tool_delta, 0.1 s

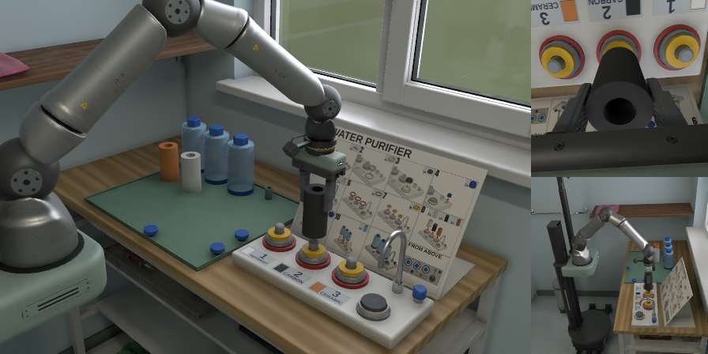R 123 581 1135, 0 100 0, -73 0 68, 56. Base. Camera 765, 1 42 91, 100 -2 0

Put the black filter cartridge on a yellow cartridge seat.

R500500503500500500494 B500500500
